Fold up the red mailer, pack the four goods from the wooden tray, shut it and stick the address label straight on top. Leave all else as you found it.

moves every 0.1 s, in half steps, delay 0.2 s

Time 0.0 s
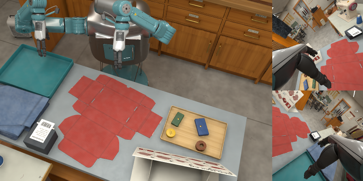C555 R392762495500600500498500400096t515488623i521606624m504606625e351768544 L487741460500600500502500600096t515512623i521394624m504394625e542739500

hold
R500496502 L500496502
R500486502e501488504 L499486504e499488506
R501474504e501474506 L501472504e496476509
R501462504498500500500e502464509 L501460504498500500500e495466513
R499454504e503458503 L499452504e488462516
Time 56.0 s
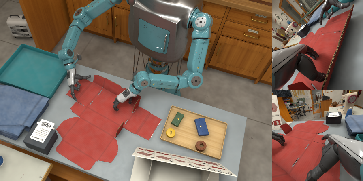C555 R434828475563576489460520410096t515464606i521630607m505539564e427780572 L492831452499600499589501546068t515494624i521412625m504411625e585797472

R494510482561492574500e520448392 Lt506485500
R511516480558496575500e542460383
R517514481540498555500 Lt506486500
R518508484514500518500
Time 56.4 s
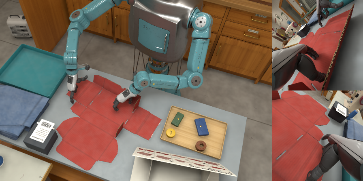C555 R430830473518593531451536420096t515464606i521630607m505540564e430769550 L492831451499600499589502546068t515494624i521412625m504411625e585797473

R512514495489500477500
R501520502469498441500
R493522511457496422500 Lt506487501
R489524510452496417500
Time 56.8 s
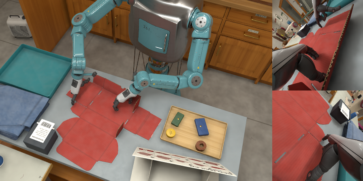C555 R432830471526593525454535419096t515464606i516632605m505540564e430771551 L492831451499600499589502546067t515494624i521412625m504411625e585797472

R487522511461500439500
R487518513481504477500
R491510510501504515500 Lt507488500
R496508507515502543500 Lt507489500
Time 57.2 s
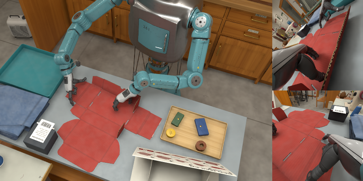C555 R430832472559581499465525410096t515464606i521632605m505540564e429779564 L492831451499600499589502546067t515493625i521412625m504411625e585797472

R503508503524502561500
R509508496531502575500 Lt507490500
R514510493535502584500e521480429
R514512493537502587500 Lt507491500
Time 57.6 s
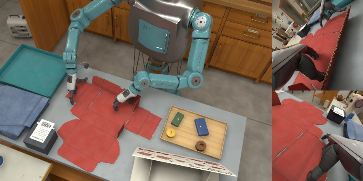C555 R429834474521597513454521414096t515464606i523632605m505540564e427775561 L492831451498600499589502546066t515493625i521412625m504411625e585797472

R512512493525502557500
R512510493503502507500
R510508494482500463500 Lt507491500
R507508497471498440500 Lt507492500
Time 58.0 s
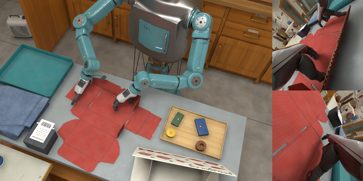C555 R431834472484595526445514418096t515464606i520631606m505540564e432774550 L492831451498600499589502546067t515493625i521412625m504411625e585797472

R502508500466496428500
R497510503463496421500
R497512503462496419500 Lt507492500
R496514501462498419500
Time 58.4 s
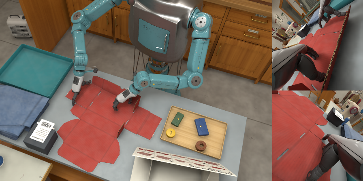C555 R433835472536593498455515412096t515464606i518633604m505540564e427777565 L492831451498600499589502546067t515494624i521412625m504411625e585797472

R494508499471498431500
R494496499491492459500 Lt507493500
R499486498503488480500
R503478497501492488500
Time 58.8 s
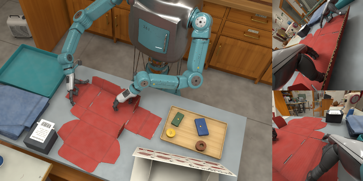C555 R432834472567573484461516409096t515464606i519634604m505540564e429783569 L492831451498600499589502546068t515494624i521412625m504411625e585797472

R509476496495498488500 Lt507493501
R514476493490502489500
R516482494489504493500
hold
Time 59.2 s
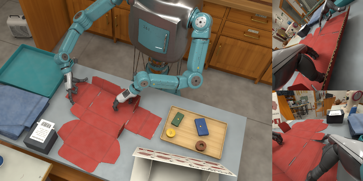C555 R433829471572567483463516408096t515464606i518633604m505540564e429783569 L492831451498600499589502546068t515494624i521412625m504411625e585797472

R507498497 Lt508493501
hold
hold
hold
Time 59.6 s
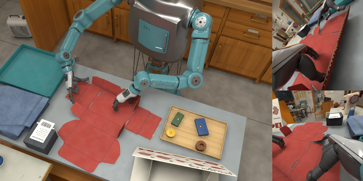C555 R434828471572566479461514409096t515464606i518633604m505540564e429783571 L492831451498600499589502546068t515494624i521412625m504411625e585797472

R512490482499494498500
R520478466500490498500
R530470460512482503500e503470437 Lt508494501
R535468463523476507500
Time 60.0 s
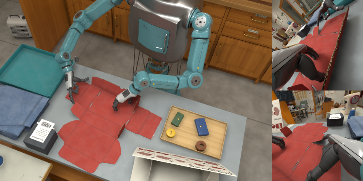C555 R435825467573566481463513408096t515464606i519634604m505540564e429782567 L492831451498600499589502546068t515494624i521412625m504411625e585797472

R547472466527478517500
R559484467527486525500
R567502469525490526500 Lt506491500
R570520472523494526500 Lt505490500
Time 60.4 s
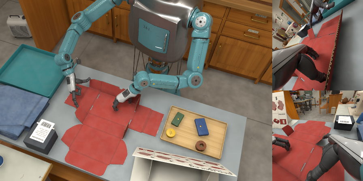C555 R442817461565576498470523407096t515464606i522638601m505540564e429773555 L492831451498600499589502546071t517497625i521412625m504411625e585797473

R566542475527496527500
R554532470522498530500 Lt504490500
R545542476521498534500
R535548482519498533500 Lt503489500
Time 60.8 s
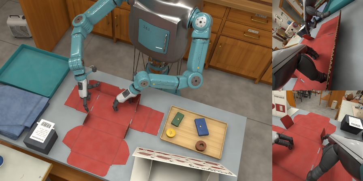C555 R455823455547587512466531411096t515464606i521631606m505540564e435771544 L492831451499600499589502546071t518497624i521412625m504411625e585797473

R519534488511498521500 Lt502489501
R503508497 Lt502488501
R486476507501498496500
R474442512499500494500e467472519 Lt502488501
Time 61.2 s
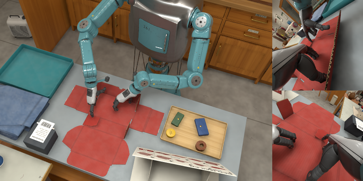C555 R459829453533592520461532414096t515464606i521631606m505540564e441770536 L492831452498600499589502546070t517497624i521412625m504411625e585797473

R465424518497500495500e456464529
R461420528494500501500e451466540 Lt501487500
R448420545487504511500
R442426560484506523500 Lt501487500
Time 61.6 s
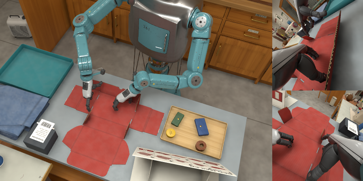C555 R452814457534592517462530413096t515464606i521630607m505540564e432764542 L492831452498600499589502546070t516497625i521412625m504411625e585797473

R461454542490504518500
R487486513 Lt501486501
R499502498
hold
